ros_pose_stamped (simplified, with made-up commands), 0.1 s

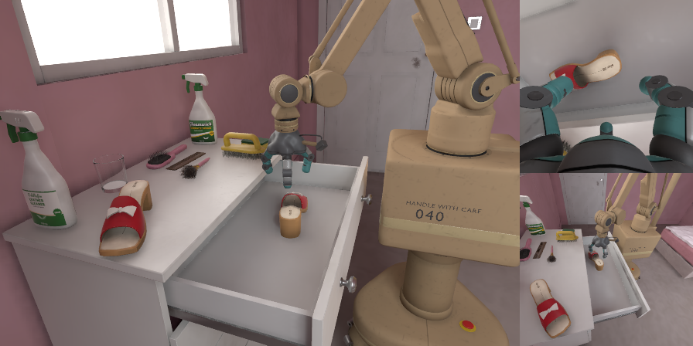R 282 -425 190, -4 -1 -100, 74 -68 -3, 96, tips 0 -59 119, 50 29 120, -51 29 119. Camera 1072 -171 534, -85 -36 -38, -37 93 -5
pose: {position: {x: 0.2816, y: -0.4254, z: 0.1901}, orientation: {x: -0.915, y: -0.402, z: 0.022, w: 0.004}}
gripper: {position: 0.0964}
thumb: {thumb_x: 0.0000, thumb_y: -0.0585, thumb_z: 0.1194}
index: {index_x: 0.0505, index_y: 0.0291, index_z: 0.1195}
middle: {middle_x: -0.0511, middle_y: 0.0295, middle_z: 0.1194}

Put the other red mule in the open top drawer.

pose: {position: {x: 0.2948, y: -0.4448, z: 0.2336}, orientation: {x: -0.884, y: -0.466, z: 0.032, w: -0.026}}
gripper: {position: 0.0968}
thumb: {thumb_x: 0.0000, thumb_y: -0.0586, thumb_z: 0.1195}
index: {index_x: 0.0514, index_y: 0.0298, index_z: 0.1195}
middle: {middle_x: -0.0513, middle_y: 0.0293, middle_z: 0.1191}
